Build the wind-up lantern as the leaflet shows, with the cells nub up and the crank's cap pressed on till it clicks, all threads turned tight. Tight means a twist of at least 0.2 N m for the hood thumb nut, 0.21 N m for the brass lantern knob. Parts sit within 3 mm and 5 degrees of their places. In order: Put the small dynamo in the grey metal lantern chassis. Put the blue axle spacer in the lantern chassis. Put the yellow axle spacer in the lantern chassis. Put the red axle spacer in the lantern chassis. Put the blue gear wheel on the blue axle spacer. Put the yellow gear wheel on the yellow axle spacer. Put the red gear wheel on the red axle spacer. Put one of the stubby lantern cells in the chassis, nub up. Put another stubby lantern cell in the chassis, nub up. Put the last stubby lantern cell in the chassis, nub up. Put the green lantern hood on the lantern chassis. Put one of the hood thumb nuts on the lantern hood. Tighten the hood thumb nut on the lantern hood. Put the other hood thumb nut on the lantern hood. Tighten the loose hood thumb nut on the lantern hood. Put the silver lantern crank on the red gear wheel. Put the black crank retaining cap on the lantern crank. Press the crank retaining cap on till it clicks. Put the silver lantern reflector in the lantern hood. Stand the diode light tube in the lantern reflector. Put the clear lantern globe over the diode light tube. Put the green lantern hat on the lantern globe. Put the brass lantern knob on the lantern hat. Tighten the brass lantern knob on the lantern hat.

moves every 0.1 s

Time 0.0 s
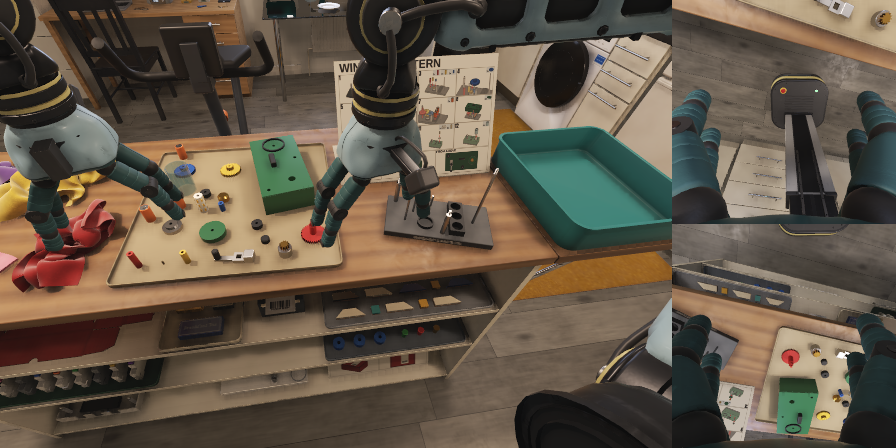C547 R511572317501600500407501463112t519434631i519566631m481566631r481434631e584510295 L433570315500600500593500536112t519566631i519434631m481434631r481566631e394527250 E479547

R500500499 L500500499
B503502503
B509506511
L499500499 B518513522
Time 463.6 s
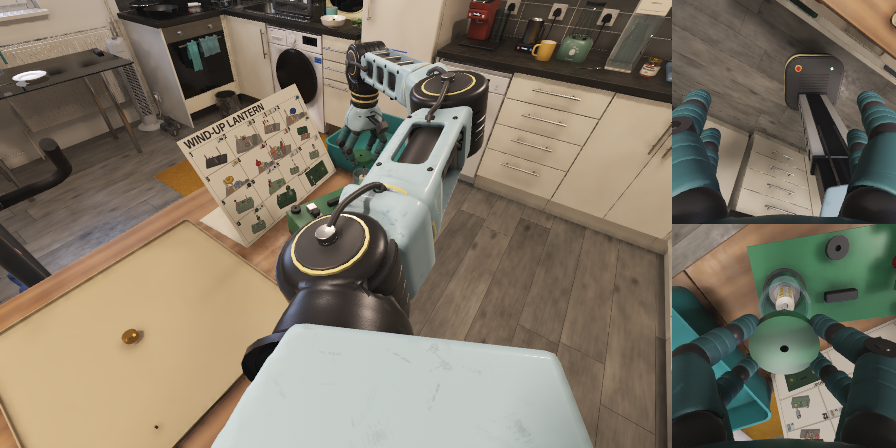C544 R516607418501600501410501456038t519473630i519528631m481529631r481472631e536547345 L423571179500600500512500599112t519566631i519434631m481434631r481566631e453537112 E417544

R509501483
hold
R502500496
hold
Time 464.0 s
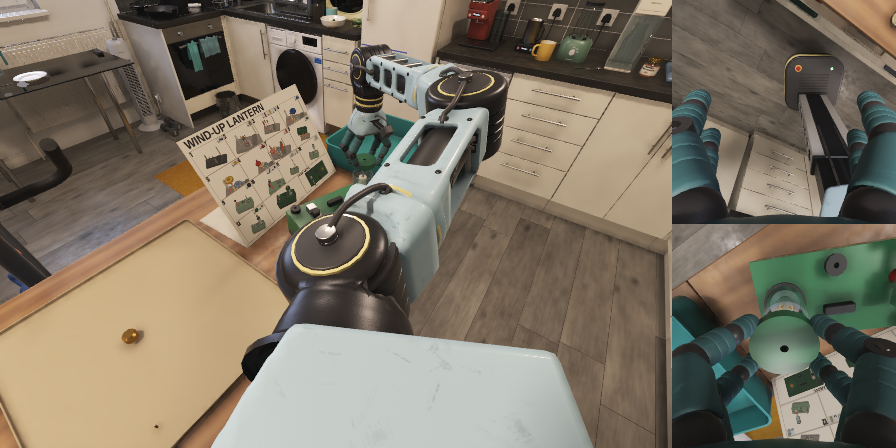C544 R518608415501600500410501456038t519473630i519528631m481529631r481472631e540546342 L423571179500600500512500599112t519566631i519434631m481434631r481566631e453537112 E417544

hold
hold
hold
hold
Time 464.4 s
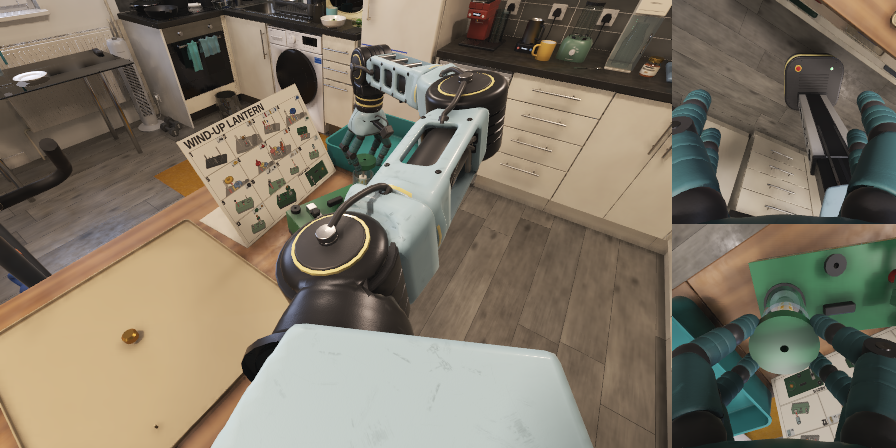C544 R518608415500600500410500456038t519473630i519528631m481529631r481472631e540546342 L423571179500600500512500599112t519566631i519434631m481434631r481566631e453537112 E417544

R500498498
hold
hold
R501499498
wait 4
R500499499
R500501499
R500503499
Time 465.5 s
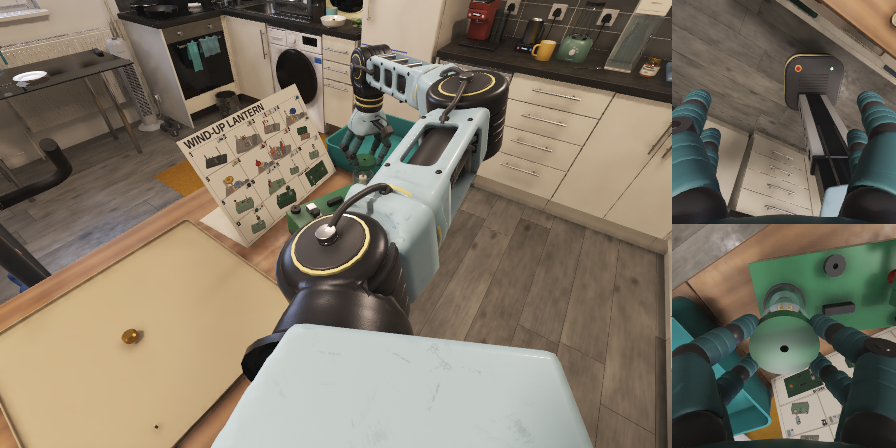C544 R518608414500600500410500456038t519473630i519528631m481529631r481472631e540546342 L423571179500600500512500599112t519566631i519434631m481434631r481566631e453537112 E417544

R500504499
R500505499
R501505498
R501506498
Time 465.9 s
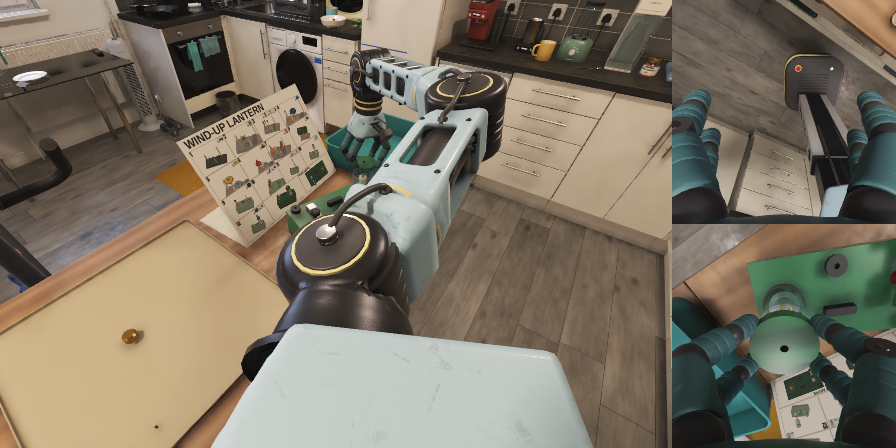C544 R518609415500600500410500456038t519473630i519528631m481529631r481472631e540547342 L423571179500600500512500599112t519566631i519434631m481434631r481566631e453537112 E417544

R501506498
R500506499
R500506499t499509498i501484496m501483496r501516496
R500506499
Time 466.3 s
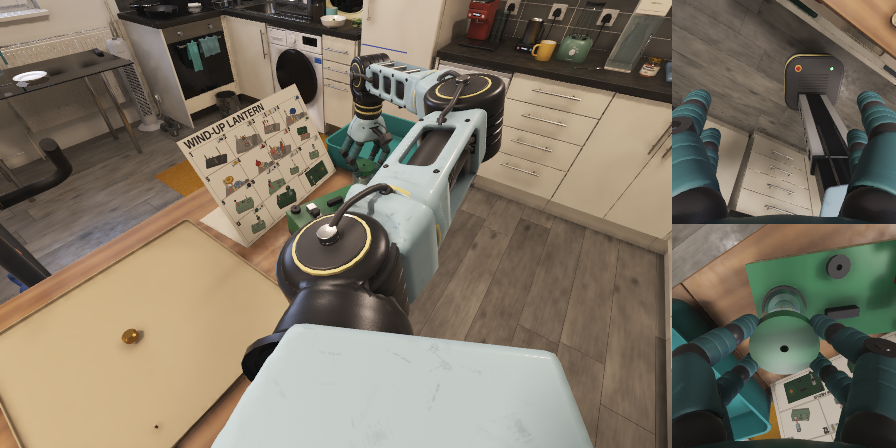C544 R518612414500600500410500456038t519473630i519528631m481529631r481472631e540547342 L423571179500600500512500599112t519566631i519434631m481434631r481566631e453537112 E417544

R501505499e501506500
R501505498
R501505498
R501506499
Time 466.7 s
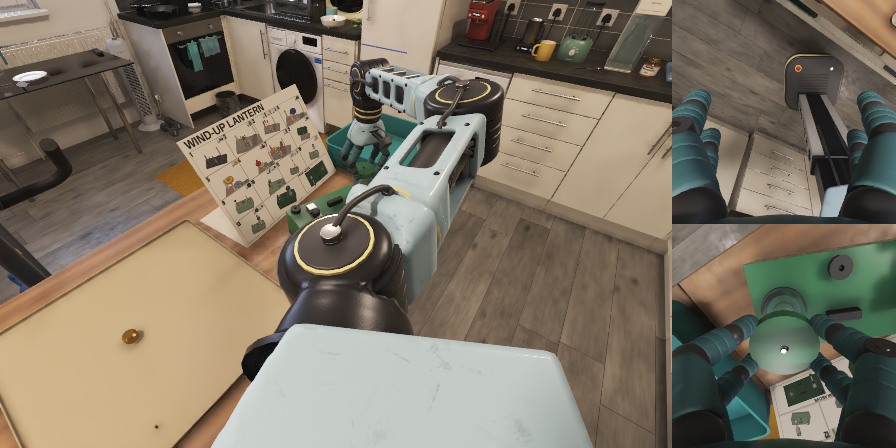C544 R518614414500600500410500456039t519473631i519528631m481529631r481472631e540549342 L423571179500600500512500599112t519566631i519434631m481434631r481566631e453537112 E417544

R501505499
hold
hold
hold
hold
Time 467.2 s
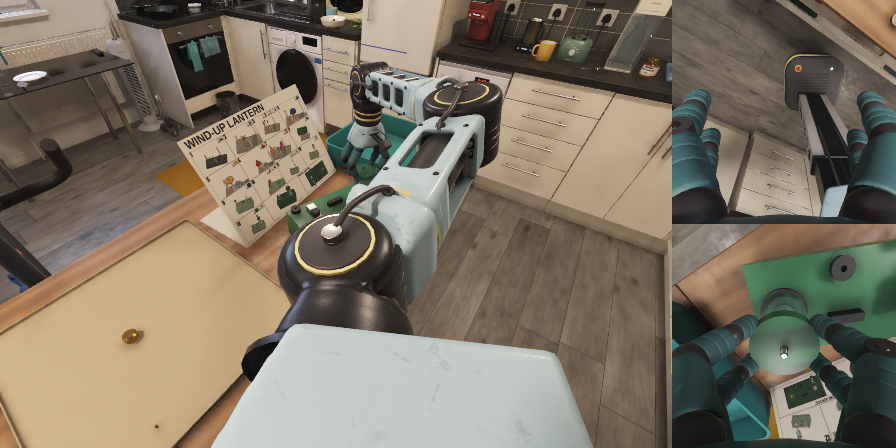C544 R518615415500600500410500456039t519473631i519528631m481529631r481472631e540549342 L423571179500600500512500599112t519566631i519434631m481434631r481566631e453537112 E417544

Rt500505499i501492498m501491498r501508498
Rt500499500i500499500m500499500r500499500
Rt500498500i500502500m500502500r500498500
Rt500496500i500504500m500504500r500496500
Rt500493500i500507500m500507500r500494500
Rt500493500i500507500m500507500r500493500
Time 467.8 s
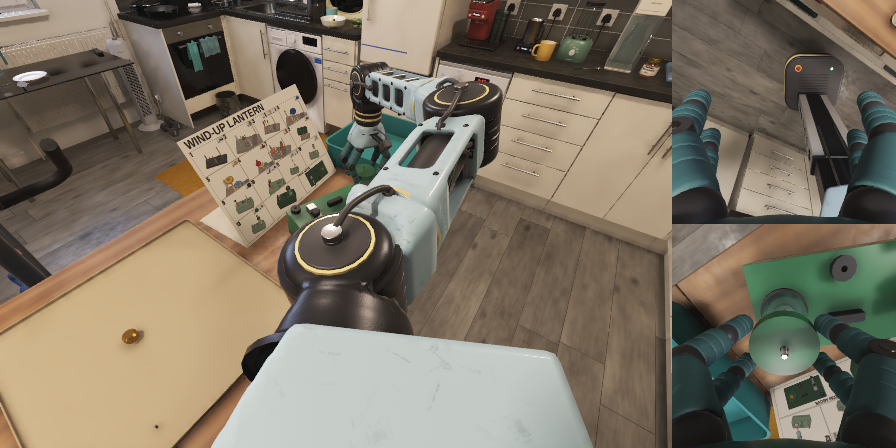C544 R518616414500600500410500456050t519467631i519533631m481534631r481466631e540549342 L423571179500600500512500599112t519566631i519434631m481434631r481566631e453537112 E417544

Rt500496500i500504500m500504500r500496500
hold
R499493498t500505500i500495500m500495500r500505500
R498483497500499501500
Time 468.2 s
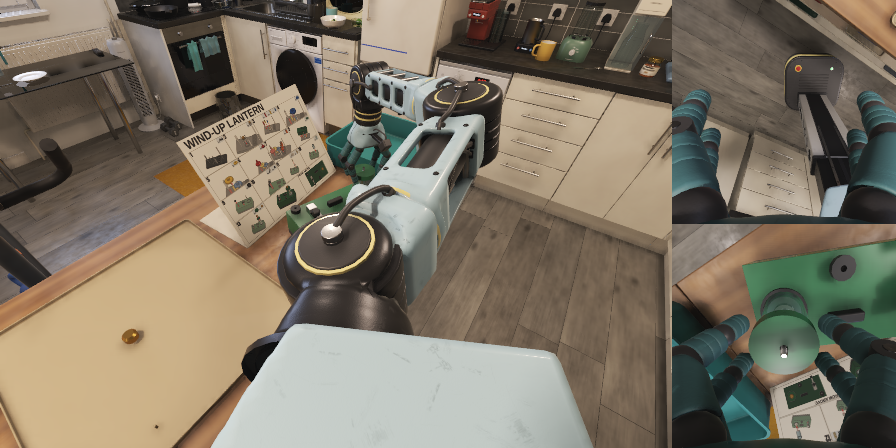C544 R518615414500600500410500456051t519467631i519534631m481534631r481466631e540549342 L423571179500600500512500599112t519566631i519434631m481434631r481566631e453537112 E417544

R490476491500494501500t500505500i500495500m500495500r500505500
R477475482500486501500t500504500i500495500m500495500r500505500
R460479470501477500500t500502500
R446483460501470501500t500506499i500491498m500491498r500509498e509492492
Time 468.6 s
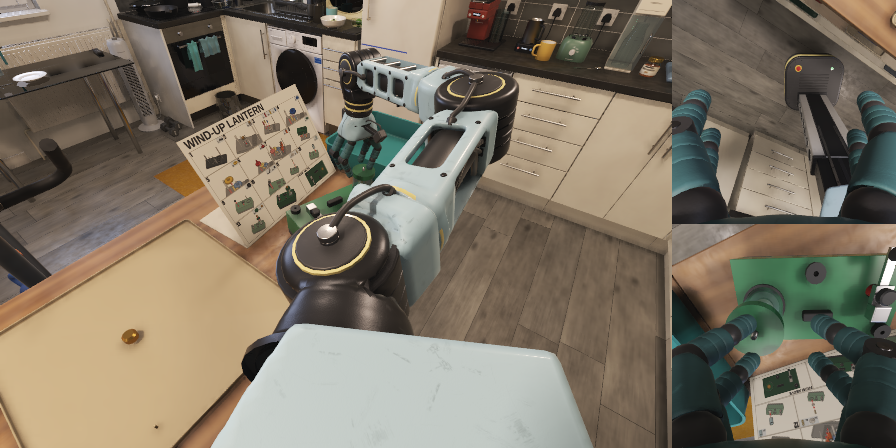C544 R512608410500600500416500446042t519471631i519529631m481530631r481470631e542546340 L423571179500600500512500599112t519566631i519434631m481434631r481566631e453537112 E417544

R436487453501464501500t500502500i500497500m500497500r500503500e506496495
R432491449500461501500t500506499i500492498m500491498r500508498e501499499
R431494447500460501500t500498501i500503501m500502501r500497501e496500503
R431496445499459502500m500503501r500497501e490503508
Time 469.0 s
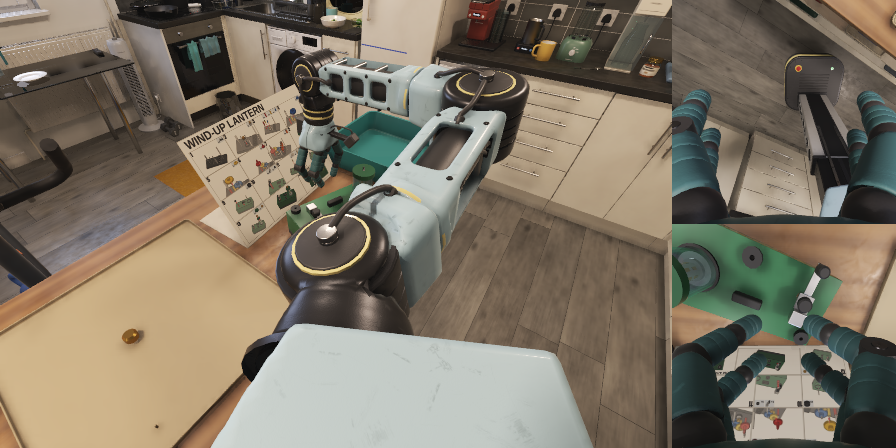C544 R488605394499600502449501414034t519474631i519524630m481524630r481475630e544545339 L423571179500600500512500599112t519566631i519434631m481434631r481566631e453537112 E417544

R431497445499459502500e486505511
R431498444499459502500e480506515
R431500444499459502500e474507518
R432502443499458502500e468508520
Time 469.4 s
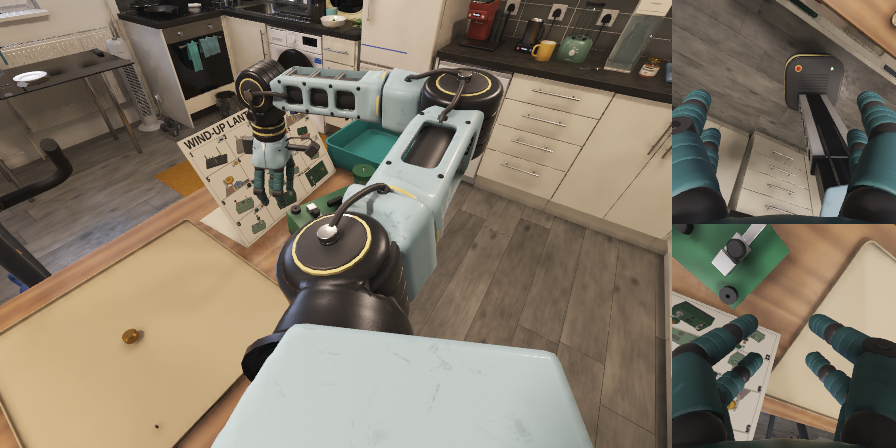C544 R466605377498600501491501400039t519472631i519527631m481527631r481473631e538546343 L423571179500600500512500599112t519566631i519434631m481434631r481566631e453537112 E417544

R432503443499458503500e462510521
R433505443499457503500
R433506443499457503500
R434508443499457502500
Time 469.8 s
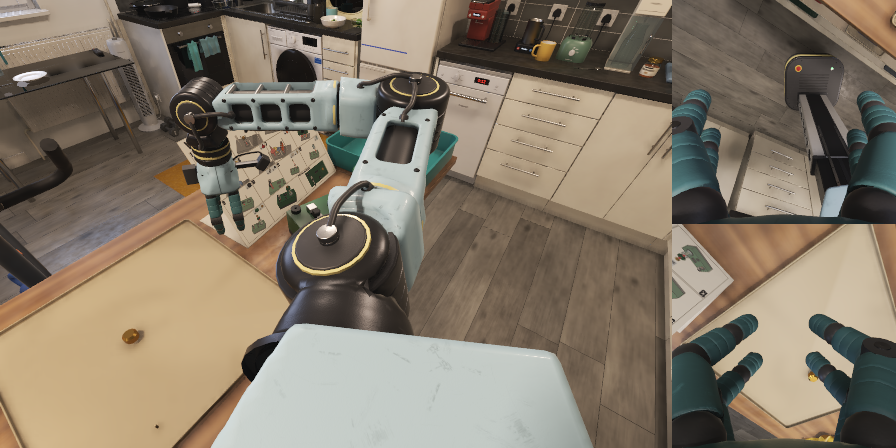C544 R445606359496600499537500407039t519472631i519527631m481527631r481473631e525549350 L423571179500600500512500599112t519566631i519434631m481434631r481566631e453537112 E417544

R434511443499457502500
R435514443499457502500
R435518443498457502500
R436522444498457502500
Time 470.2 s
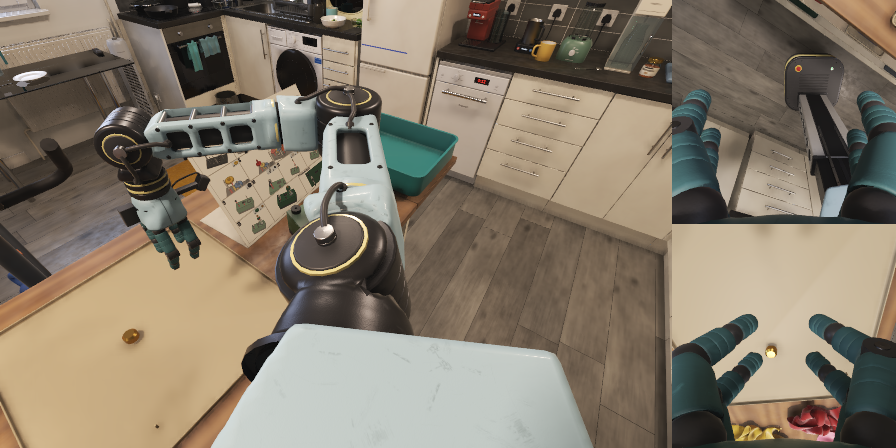C544 R427610344497600496572500430039t519472631i519528631m481527631r481473631e504555354 L423571179500600500512500599112t519566631i519434631m481434631r481566631e453537112 E417544

R437528446498458502500
R439535448499459502500e428522485
R444544452499463502500
R451552458499467502500
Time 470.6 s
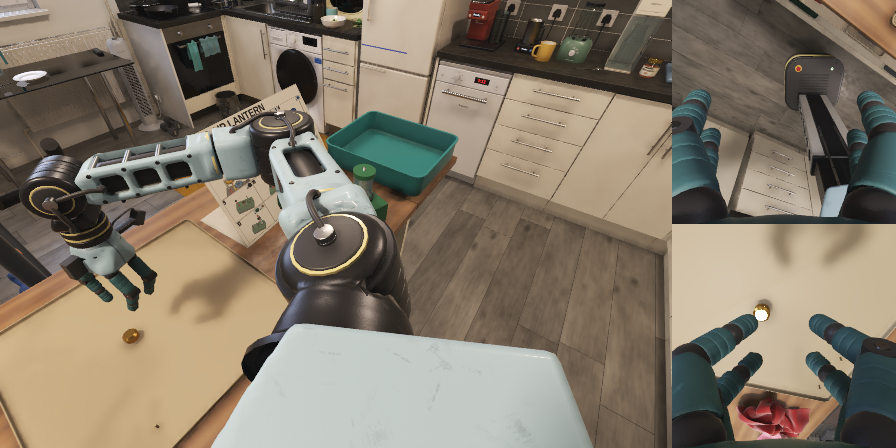C544 R407621328499600492595499469040t519472631i519528631m481527631r481472631e482562351 L424571179500600500512500599112t519566631i519434631m481434631r481566631e454537112 E417544

R462557467499474502500
R474556477500481502500
R485548486500489502500
R494537493
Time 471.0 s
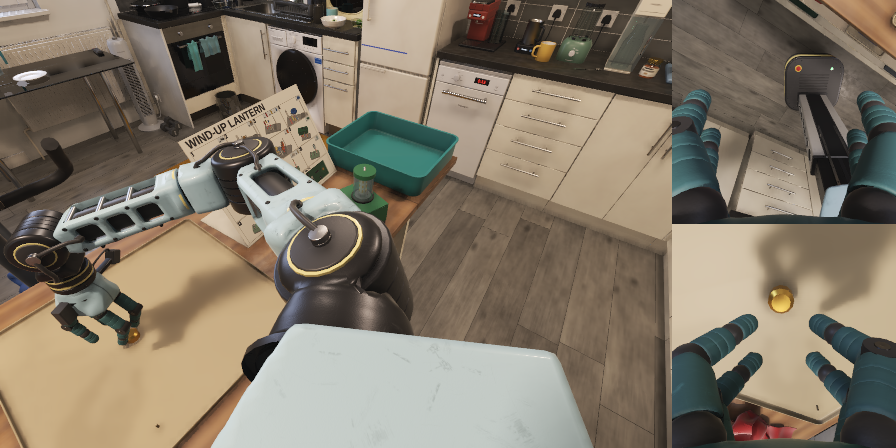C544 R396640319500600491600499494040t519472631i519528631m481528631r481472631e469569344 L424571179500600500512500599112t519566631i519434631m481434631r481566631e454537112 E417544

R498524497
R500513499
hold
hold
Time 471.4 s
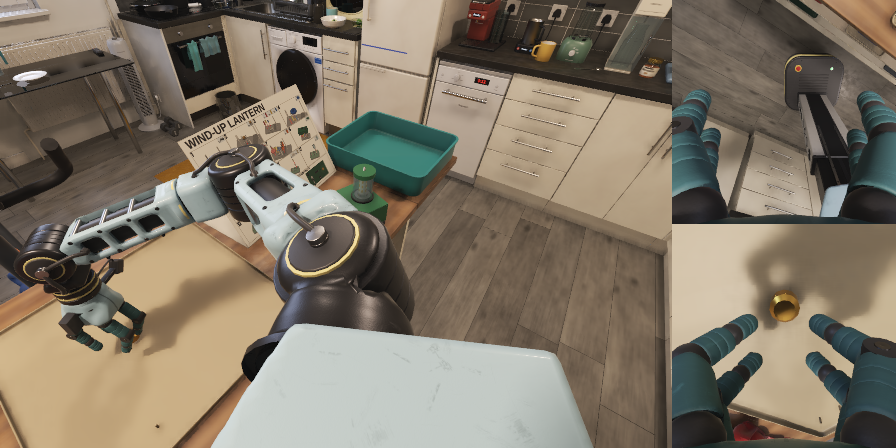C544 R395644319500600491600500494040t519472631i519528631m481528631r481472631e468572343 L424571179500600500512500599112t519566631i519434631m481434631r481566631e454537112 E417544

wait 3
R501500500500499500500
R501501500500502500500
R500505501500508500500
R500508501500514500500
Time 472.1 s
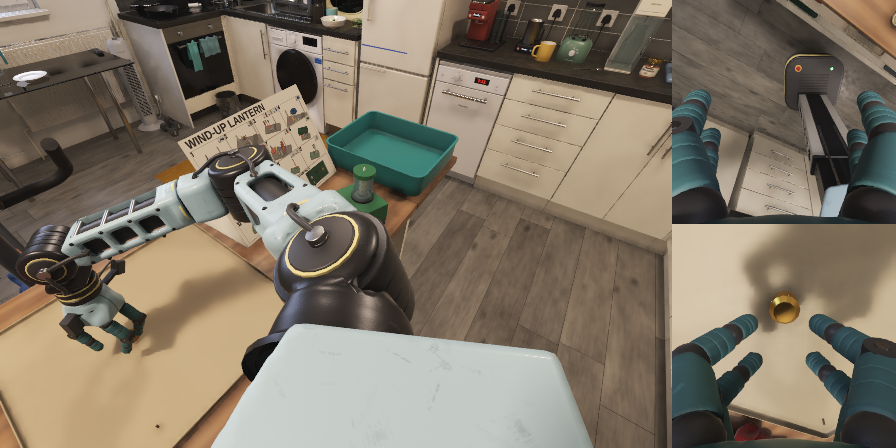C544 R395645319499600491600500490040t519472631i519528631m481528631r481472631e468572343 L424571179500600500512500599112t519566631i519434631m481434631r481566631e454537112 E417544

R499509502500518500500
R500511501500516500500
R500514501500511500500
R501514501
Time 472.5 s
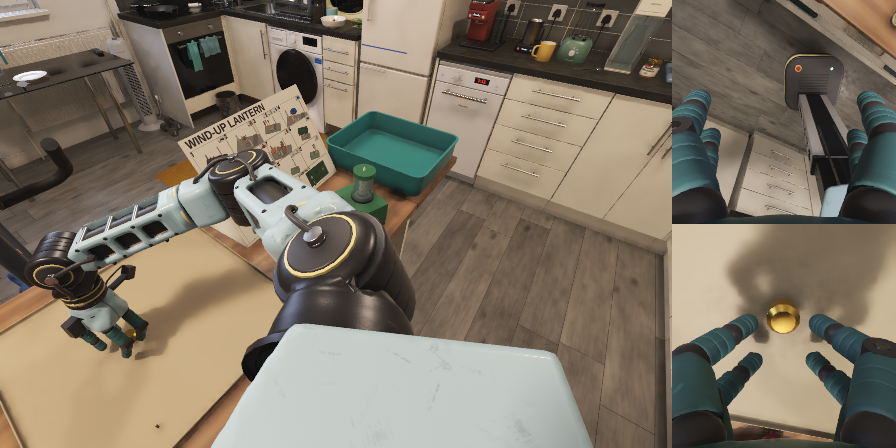C544 R395649319498600491597500474040t519472631i519528631m481528631r481472631e468574342 L424571179500600500512500599112t519566631i519434631m481434631r481566631e454537112 E417544

hold
hold
hold
Rt500512500i500488500m500488500r500512500
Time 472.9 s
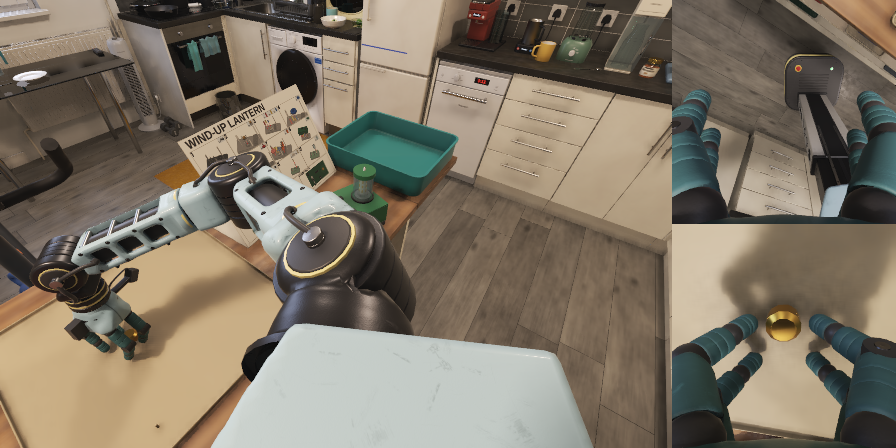C544 R395651319498600491596500474039t519472631i519527631m481527631r481473631e467574342 L424571179500600500512500599112t519566631i519434631m481434631r481566631e454537112 E417544

hold
Rt500513500i500488500m500487500r500512500
Rt500501499i500499499m500499499r500501499
Rt500504497i500492496m500496497r500504497
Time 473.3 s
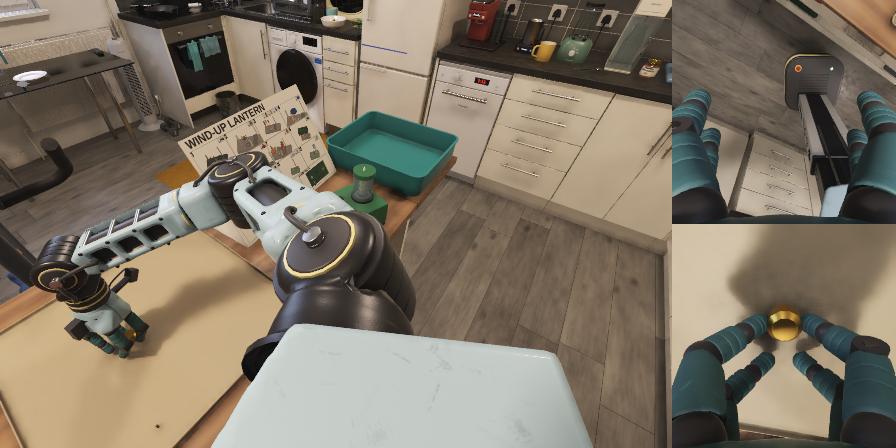C544 R395651319498600491596500474024t519481632i519521632m481516631r481483631e467574342 L424571179500600500512500599112t519566631i519434631m481434631r481566631e454537112 E417544

Rt500508496i500486494m500491495r500509495
Rt500510496i500484494m500488495r500512495
R501499499t500511496i500484494m500490496r500510496
Rm500494498r500506498
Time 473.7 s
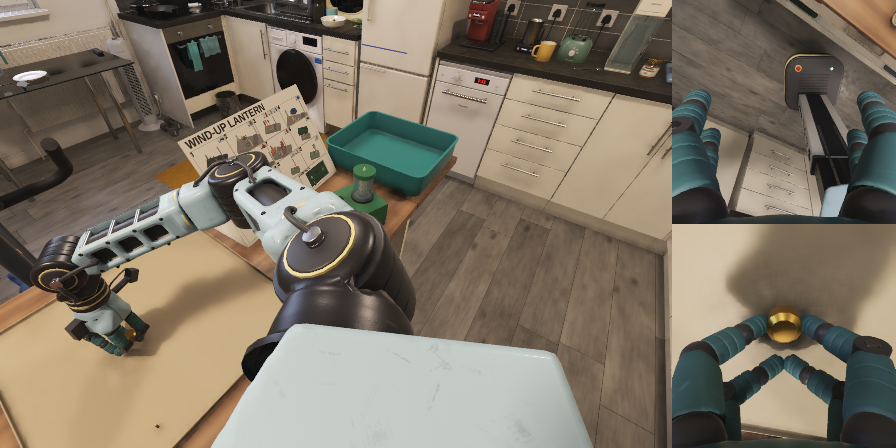C544 R395651319498600491596500474021t519482630i519519630m481506626r481493626e467574342 L424571179500600500512500599112t519566631i519434631m481434631r481566631e454537112 E417544

Ri500484494
Rt500510497
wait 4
R501499500
R501499501
hold
hold
hold
R502483500
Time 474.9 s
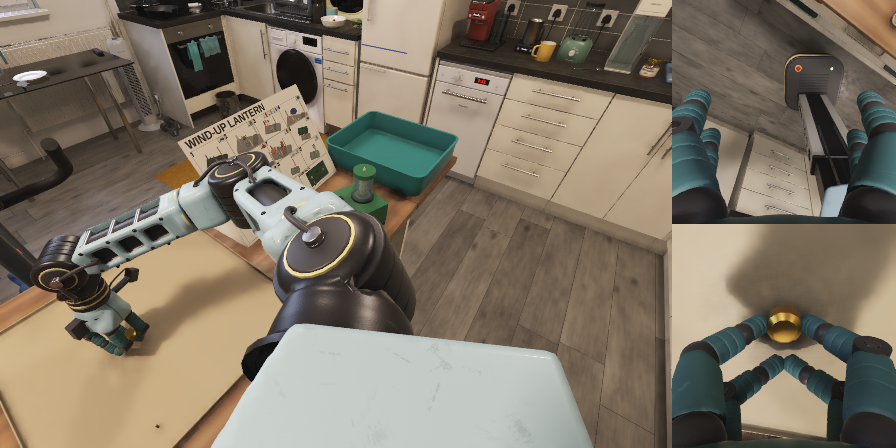C544 R395651320498600491596500474021t519482630i519519630m481506627r481493627e467574342 L424571179500600500512500599112t519566631i519434631m481434631r481566631e454537112 E417544

R504466502500499500500
R511445506500496500500
R520434512500493500500
R532431520500488500500
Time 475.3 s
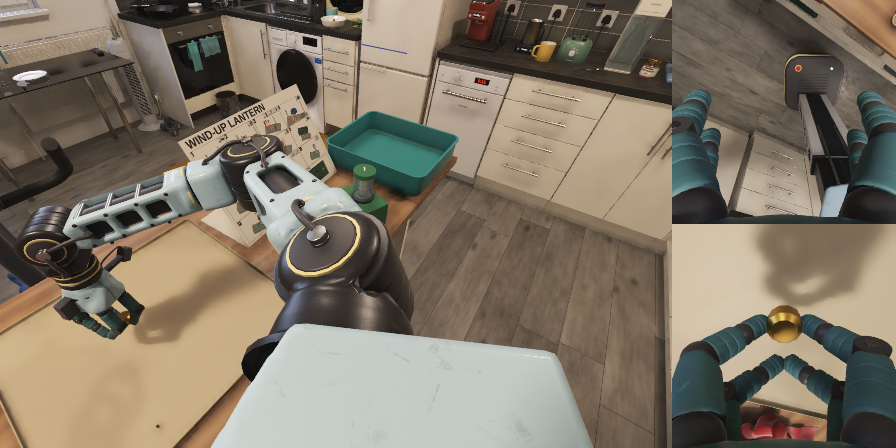C544 R399635322498600491597500478021t519482630i519519630m481506627r481493627e472569346 L424571179500600500512500599112t519566631i519434631m481434631r481566631e454537112 E417544

R542436528500485499500
R551445534500481499500
R557453539500479499500
R562461542500477499500
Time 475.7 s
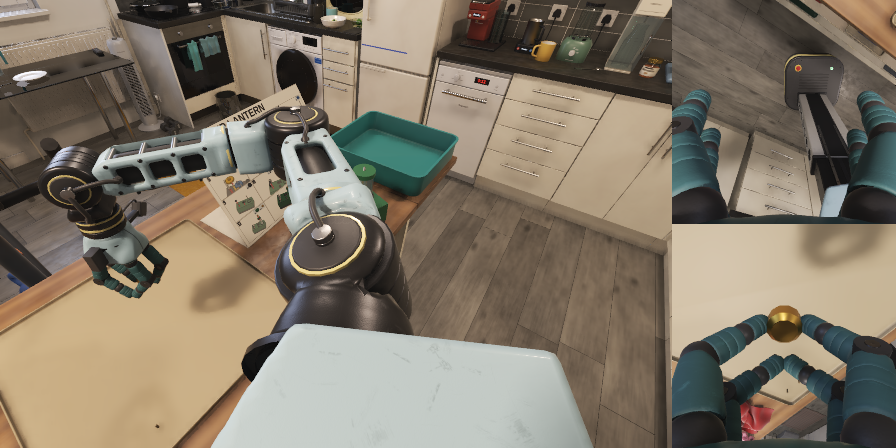C544 R414617332499600492600501498021t519482630i519519630m481506627r481493627e487561353 L424571179500600500512500599112t519566631i519434631m481434631r481566631e454537112 E417544

R565467544500476499500
R567473545500475499500
R568477546500475499500
R569481546500474499500
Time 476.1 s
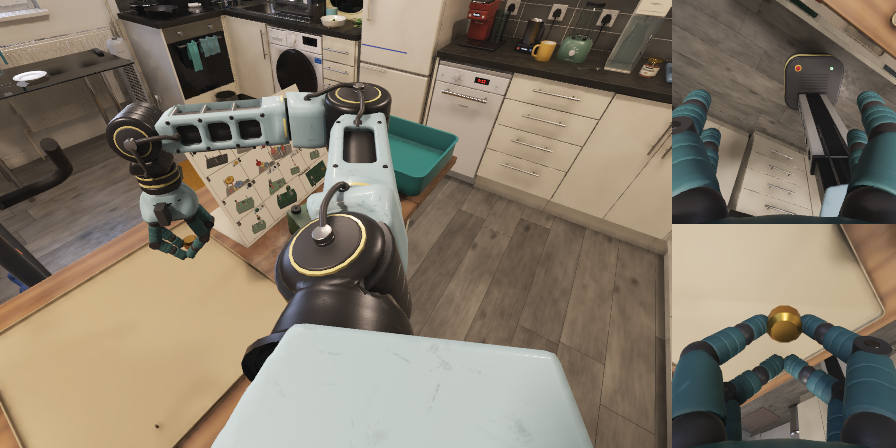C544 R434609347501600492597501524021t519482630i519519630m481506627r481493627e508554354 L423571179500600500512500599112t519566631i519434631m481434631r481566631e453537112 E417544

R569483547500474499500e560485488
R569486547500474499500
R570488548500474499500
R570491548500474499500
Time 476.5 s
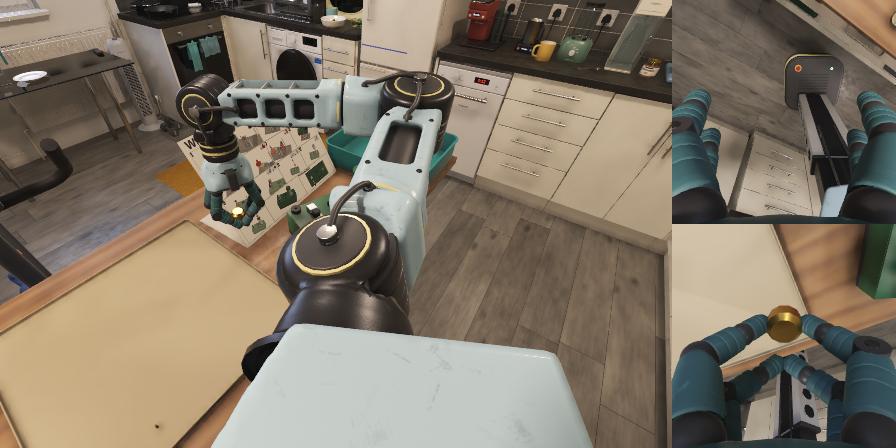C544 R453605360503600492588501547021t519482630i519519630m481506627r481493627e526549350 L423571179500600500512500599112t519566631i519434631m481434631r481566631e453537112 E417544

R570492548501474499500
R570493549501474499500e537495479
R570494549501474499500
R570496549500474499500
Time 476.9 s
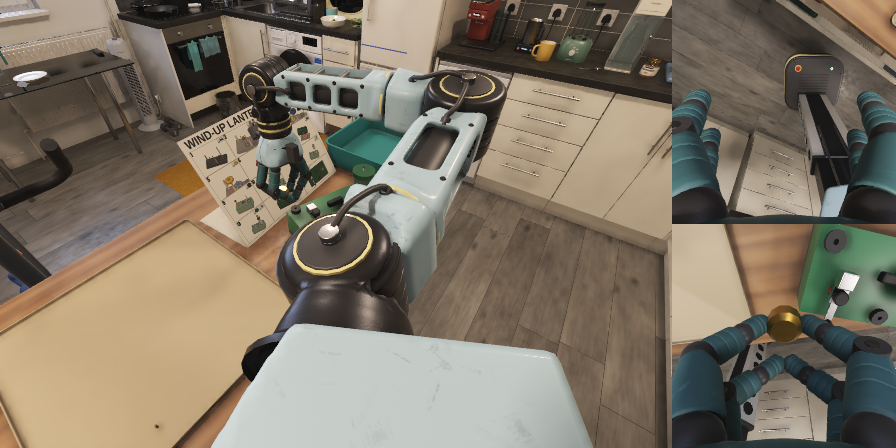C544 R477603378506600494569500573021t519482630i519519630m481506627r481493627e539547343 L423571179500600500512500599112t519566631i519434631m481434631r481566631e453537112 E417544

R569497549500474500500
R569498550501474500500
R569499550501474500500e512502491
R569500550502474499500
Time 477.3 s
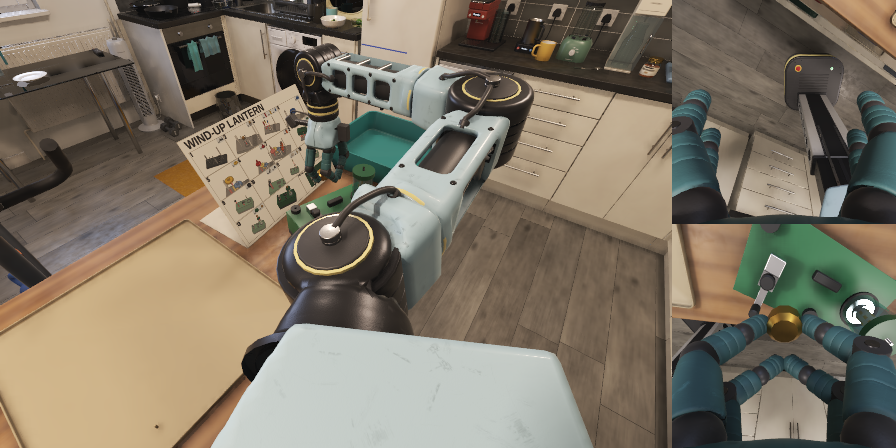C544 R499603394507600495546501589021t519482630i519519630m481506627r481493627e545546338 L423571179500600500512500599112t519566631i519434631m481434631r481566631e453537112 E417544

R569502550501475499500
R566504547501476499500
R560505544501477499500
R549507535502481499500
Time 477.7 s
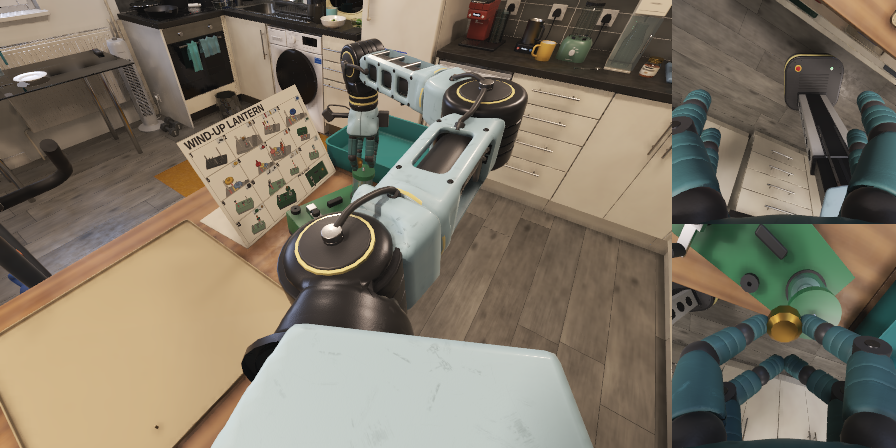C544 R519604409508600497521502598021t519482630i519519630m481506627r481493627e544547339 L423571179500600500512500599112t519566631i519434631m481434631r481566631e453537112 E417544

R537508526502486499500
R522506515502491499500
R511503507
hold
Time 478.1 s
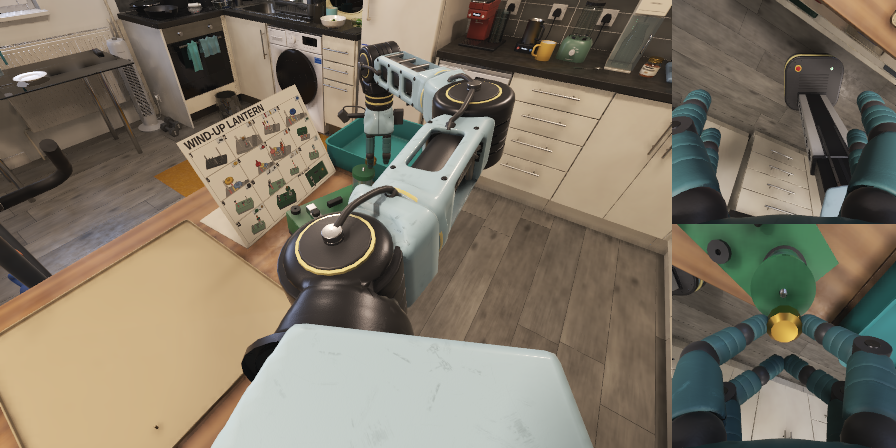C544 R526607414508600499511500599021t519482630i519519630m481506627r481493627e542548341 L423571179500600500512500599112t519566631i519434631m481434631r481566631e453537111 E417544

hold
hold
hold
R492501500
R485503500e495506504
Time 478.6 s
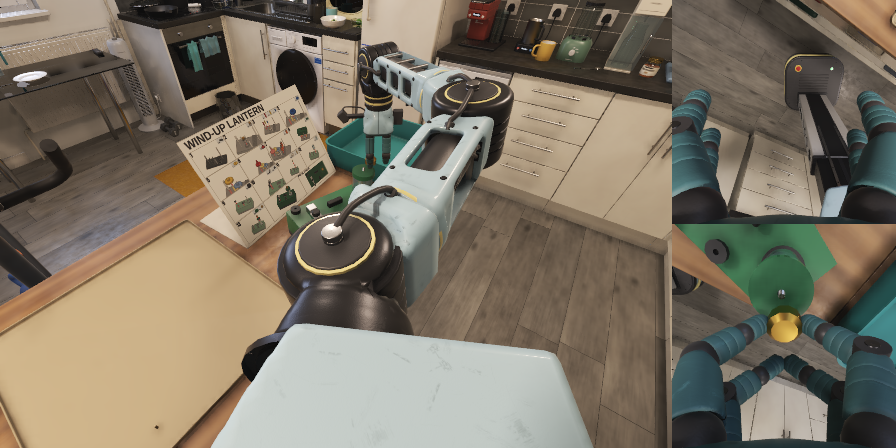C544 R525607414509600499511500599021t519482630i519519630m481506627r481493627e542548341 L423571179500600500512500599112t519566631i519434631m481434631r481566631e453537112 E417544

R485503499e495506505
Re498505502
hold
hold
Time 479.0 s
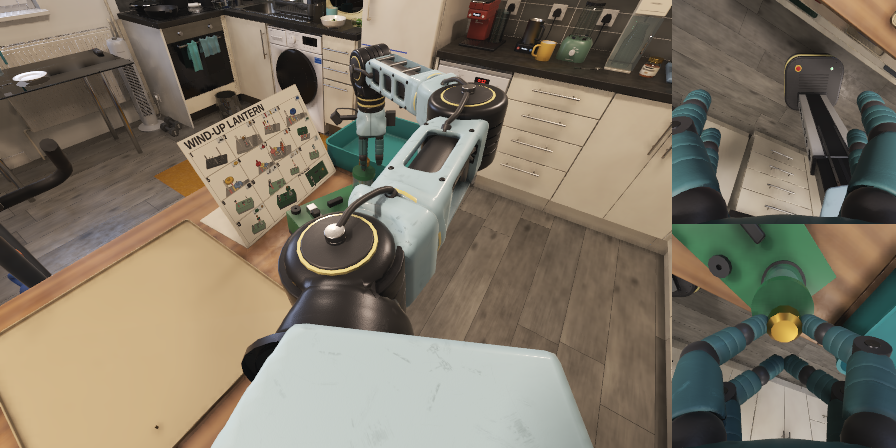C544 R522608414509600499511500599021t519482630i519519630m481506627r481493627e541550342 L423571179500600500512500599112t519566631i519434631m481434631r481566631e453537111 E417544

hold
Ri500483494
R500499499
hold
R499499498
